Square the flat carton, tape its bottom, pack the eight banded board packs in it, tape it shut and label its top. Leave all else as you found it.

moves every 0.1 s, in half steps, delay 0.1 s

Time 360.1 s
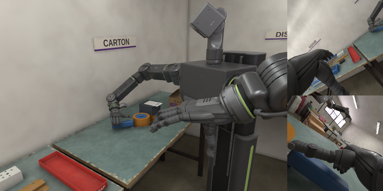C517 R458624492510591459522458412024t596491546i516526580m504529580r492528582l481538585e502554553 L516550332469594515585534460080t512519599i518403600m503403601r490402597l476405580e617545322

R500544503
R500554503
R499550504500498500500
R500542511
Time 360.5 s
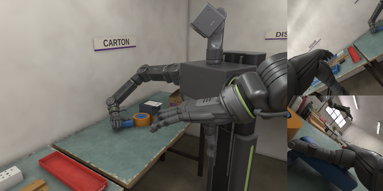C517 R457630492511591459523458412022t598493542i516526580m504529580r492528582l481538585e499557551 L516550332469594515585535460080t512519599i518403600m503403601r490402597l476405580e617545322

R499536518t501500497
R498526528t501500495
R498522528t500499496l502500500
R498516523t498496504l504500499
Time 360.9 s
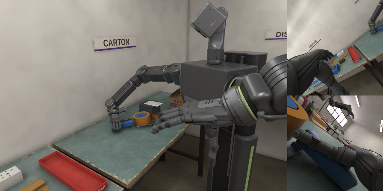C517 R457633495512592463523461411017t601499531i516526580m504529580r492528582l478539586e498558550 L517550331469594515585535460080t512519599i518403600m503403601r490402597l476405580e617545322

R500512511492500503500t497495509
Rt499499506l505496497
Rt500500502r501500501l505491495
Rt501501499i500499501m501499501l505490494
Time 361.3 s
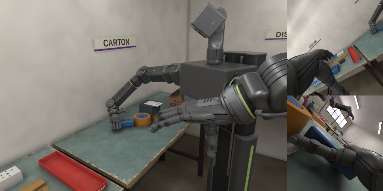C517 R457634496510591460524458412021t599495539i516526579m504529580r492528581l478539585e498559550 L516550332469594515585535460080t512519599i518403600m503403601r490402597l476405580e616545322

Rt500499501i499499494m501498492r501497492l506490492
Rt498497505m501494488r501493488l507491492
Rt497496507m500494488l509493490
Rt496496509i500499498m499496488l507496492
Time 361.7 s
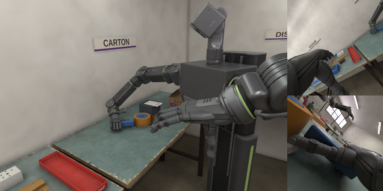C517 R457635496511591459524458413021t598492543i516525574m505525571r493522571l484526575e498559550 L516550332469594515585534460080t512519599i518403600m503403601r490402597l476405580e616545322

Rt495496510m498497488r500498497l505498493
Rt495497509m498497487
Rt498500504m498498488r500500499l503500495
Rt502503497m499498488l502500495
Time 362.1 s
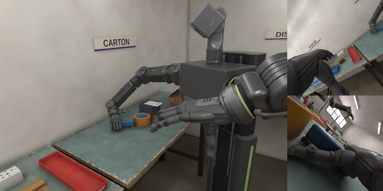C517 R457635496511591459524458413023t593489552i516525573m503524567r494520567l485524570e498559550 L516550332469594515585534460080t512519599i518403600m503403601r490402597l476405580e617545322

Rt502502497l502500495
hold
Rt502500495i500500499l500499494
Rt501499495i500500498l500498494
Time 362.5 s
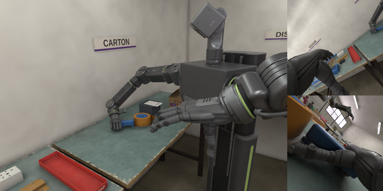C517 R457635496511591459524458413020t595491548i516525573m503523565r494521566l484523566e498559550 L516550332469594515585534460080t512519599i518403600m503403601r490402597l476405580e617545322

Rt501500495l500499494
Rt501501495l500498493
Ri500500498
Rt502503497i500501496m502504498r499501495l502500494
Rt502504497
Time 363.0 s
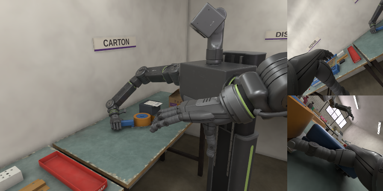C517 R457635496511591459524458413020t597491541i516525570m503523565r494521567l483523564e498559550 L516550332469594515585534460080t512519599i518403600m503403601r490402597l476405580e617545322

Rt502505498i500502496r499501495
Rt502505497i500502496r500501493
Rt502505498m501502496r500500493
Rt502506498i501501495
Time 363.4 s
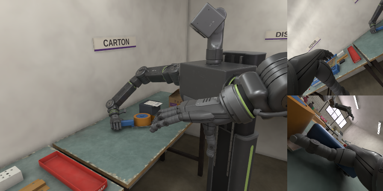C517 R457635496511591459524458413017t600497538i516527567m505526567r493522565l484524565e498559550 L516550332469594515585534460080t512519599i518403600m503403601r490402597l476405580e617545322

Rt502506500
hold
hold
hold
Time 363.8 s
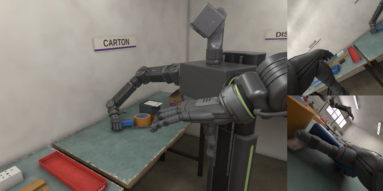C517 R457635496510591459524458413011t602503538i517527567m505527567r493522565l484524565e498559550 L516550332469594515585534460080t512519599i518403600m503403601r490402597l476405580e617545322

hold
hold
R503496503
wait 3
R503474500
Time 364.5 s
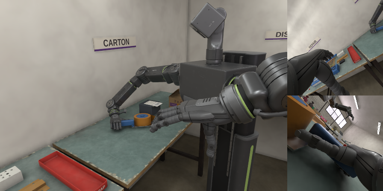C517 R457635497510591459524458413011t602504538i517527567m505527567r493522565l484524565e498559550 L516550332469594515585534460080t512519599i518403600m503403601r490402597l476405580e617545322

R503448500
R503412500t498491499
R500386500t496488499m501502496
R500366500501500501500t495488502m501502497
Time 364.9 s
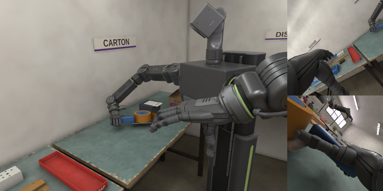C517 R457624497509591459524458413018t600497538i517528567m505527567r493522565l484524565e503554554 L516550332469594515585534460080t512519599i518403600m503403601r490402597l476405580e617545322

R494358497503502508500t495491502m501503497
R483364492508504530500t496495505
R473374485509506551500t498500508
R467380479510506568500t499501507m501502497
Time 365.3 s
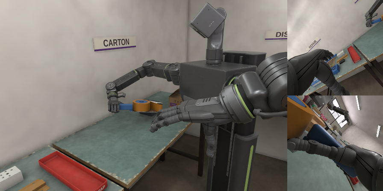C517 R453602496495592461529464411028t595488542i517528567m506529568r493522565l484524565e511548559 L516550332469594515585534460080t512519599i518403600m503403601r490402597l476405580e617545322

R464378477510506576500
R467376474509504578500
R470372471507502579500
R474368467506498578500t494496512
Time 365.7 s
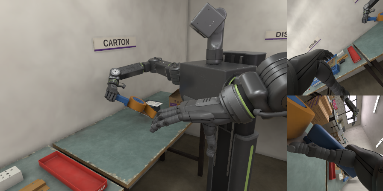C517 R446582491453582466538484409027t595489547i517528567m507529568r493522565l484524565e519544562 L516550332469594515585534460080t512519599i518403600m503403601r490402597l476405580e617545322

R477364461507492576500t493496514m501502497
R478364457507488573500t494497512m501503497
R478366454508484569500t496500507
R476366450513482565500t498501504
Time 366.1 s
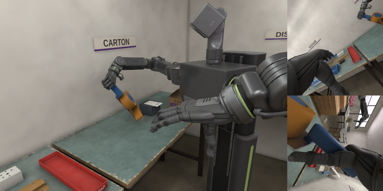C517 R440559484425555464546505411030t588486561i517528567m507530568r493522565l484524565e520544562 L516550332469594515585534460080t512519599i518403600m503403601r490402597l476405580e616545322

R475366448514480561500m500503497
R475368445518478556500
R474368444519478552500
R475368442521480548500
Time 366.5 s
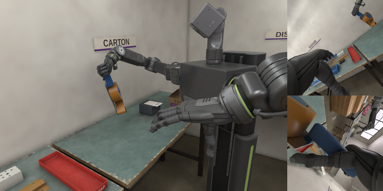C517 R435537475415531458551529419030t587487563i517528567m507531568r493522565l484524565e509544558 L516550332469594515585534460080t512519599i518403600m503403601r490402597l476405580e617545322

R479374444521484542500
R487406459516490529500
R497448477
hold
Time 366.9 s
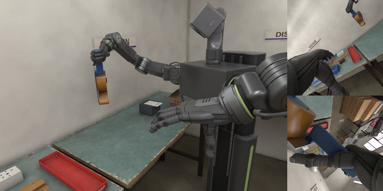C517 R432520467413518453549546426031t587487563i517528567m507532568r493522564l484523563e496543549 L516550332469594515585534460080t512519599i518403600m503403601r490402597l476405580e617545322

hold
hold
hold
B498499498
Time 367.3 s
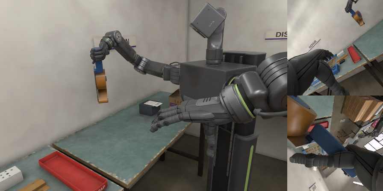C517 R432520467413517454549546426031t587487563i517528567m507532568r494522564l484523564e496543549 L516550332469594515585534460080t512519599i518403600m503403601r490402597l476405580e617545322

B492497491
B483493481
B474489470
B466486461
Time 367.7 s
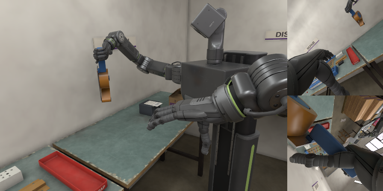C517 R438520479411518458545546423031t587487563i517528567m507532569r494522564l484523564e507543559 L515550340470594517583535456080t512519599i518403600m503403601r490402597l476405580e615545326

B458484453
B452482446
R503498500504500499500 B446480439
B442479434
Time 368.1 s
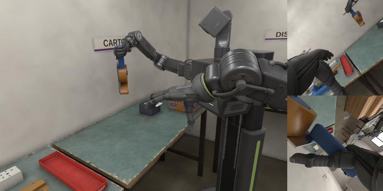C517 R461520518405518473532546417031t587487563i517528567m507532569r494522564l484523564e541543585 L514550368473594521574534443080t512519599i518403600m503403601r490402597l476405580e611545338

B438478430
B436477428
R506496497504500499500 B435477427
B436477428
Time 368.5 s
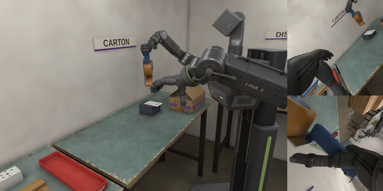C517 R501520564402518494514546412031t587487563i517528567m507532569r494522564l484523564e593543610 L520550405478594526560534428080t512519599i518403600m503403601r490402597l476405580e607545354

B438478430
B441479433
B445480438
B450481444
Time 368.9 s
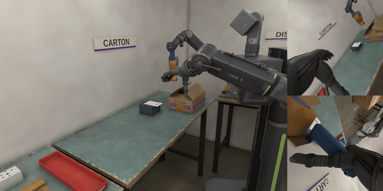C517 R546520596403518514495546412031t587487563i517528567m507532569r494522564l484523564e645543623 L533550438484594530544534417080t512519599i518403600m503403601r490402597l476405580e608545370

B457484451
B465487459
B473489469
B481492479
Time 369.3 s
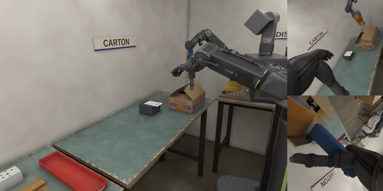C517 R578520612405518527484547413031t587487563i517528567m507532569r494522564l484523564e679543626 L545550456488594532533534412080t512519599i518403600m503403601r490402597l476405580e609545379

B490496489
hold
hold
hold
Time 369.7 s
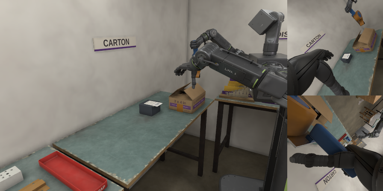C517 R582520613406518529483547413031t587487563i517528567m507532569r494522564l484523564e684543626 L546550458488594532532534412080t512519599i518403600m503403601r490402597l476405580e610545381

hold
hold
R507496498 L518510548497500500500
L523526597494498497500
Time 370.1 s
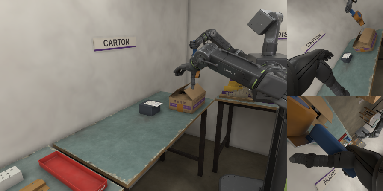C517 R582520613406518529482547413031t587487563i517528567m507532569r494522564l484523564e685543626 L547550460488594532532534412080t512519599i518403600m503403601r490402597l476405580e610545381

L531536635490498496500
L535538651490498496500
L541536653490498496500
L541536653491498497500e398492583
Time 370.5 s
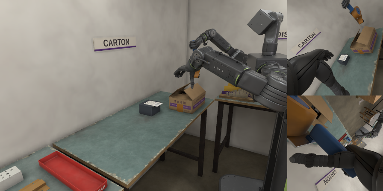C517 R582520614406518529483547413031t587487563i517528567m507532569r494522564l484523564e684543626 L551557483491596526534527410080t512519599i518403600m503403601r490402597l476405580e596545389

L540538652491498497500e396490600
L540538652491498497500e399488611
L541538653491498497500e403486626
L540538655491498497500e411486642
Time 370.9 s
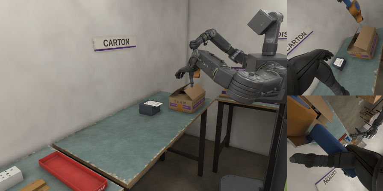C517 R582520613406518529482547413031t587487563i517528567m507532569r494522564l484523564e684543626 L557563508493598520535521409080t512519599i518403600m503403601r490402597l476405580e579543406

L538538653491498497500e422486653
L538538653491498497500
L540538652491498497500
L540540652491498497500
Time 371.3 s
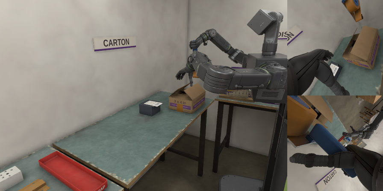C517 R582520614406518529482547413031t587487563i517528567m507532569r494522564l484523564e685543626 L562570533495599514537515408080t512519599i518403600m503403601r490402597l476405580e567541431

L540540652491498497500
L540540652490498499500e496500671
L540538652490498499500e512504672
L538538651491498497500e527504671
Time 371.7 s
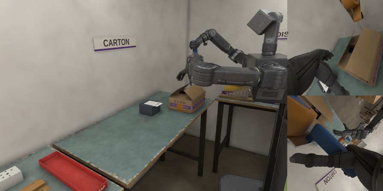C517 R582520614406518529482547413031t587487563i517528567m507532569r494522564l484523564e684543626 L568577558497600508538508408080t512519599i518403600m503403601r490402597l476405580e565541459

L537540646491498497500e540512661
L535544634493498499500e549516650
L531556594496498499500e540526603
R504504496 L526568550
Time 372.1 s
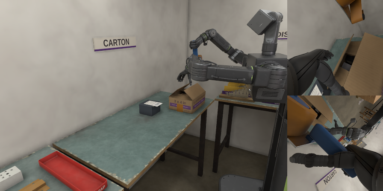C517 R582520614406518529482546413031t587487563i517528567m507532569r494522564l484523564e685543626 L574584581499600502539503408080t512519599i518403600m503403601r490402597l476405580e571543483

R514536497501502499500 L520578514
R523570494 L517580494
R515584487 L514578488
R502578477 L513570490
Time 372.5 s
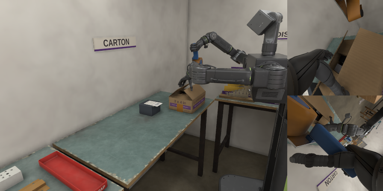C517 R584529613406518530481546413031t587487563i517528567m507532569r494522564l484523564e692545625 L577597582499600503539503408080t512519599i518402599m503403601r490402597l476405580e572550485

R485568469 L508562491
R478560468 L504552493i500502501
R483542475 L501540496
hold
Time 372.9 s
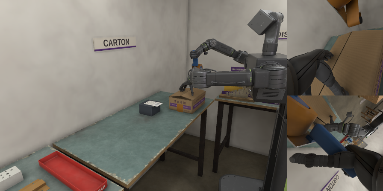C517 R582539609406518530481546413031t587487563i517528567m507532569r494522564l484523564e694546625 L578604582499600503539504408080t511519599i518403600m504402600r490402597l476405580e573555485

Lt502500501
Lt503499501
hold
Lt504499501m500500502
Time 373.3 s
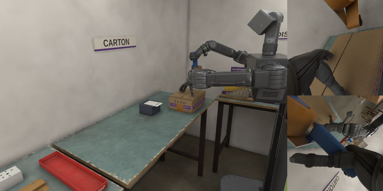C517 R582540608406518530481546413031t587487563i517528567m507532569r494522564l484523564e694546625 L578605582499600503539503408080t511519599i518403600m503402600r490402597l476405580e573555485

Lm500501502
Lt505499501
R497498497
L500514494t505499500
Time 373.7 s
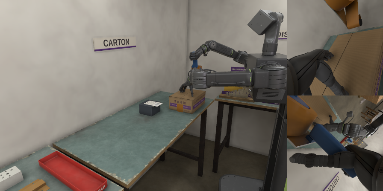C517 R581540608406518530481546413031t587487563i517528567m507532569r494522564l484523564e693546625 L578605582499600502539503408080t511519599i518403600m503402601r490402597l476405580e573555485

R499498496503502497500
Lt506499500
hold
R501496499
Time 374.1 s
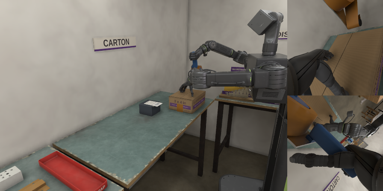C517 R581540608406518530481547414031t587487563i517528567m507532569r494522564l484523564e693546625 L578605582499600502539503408080t511519599i518403600m504402601r490402597l476405580e573555485

hold
Rt486494514i499500493m497497489r499501494l502500494 L501514496500498500500t506499501
Rt481501522
Rt482510524m498498490 Lt507499501
Rt480514520
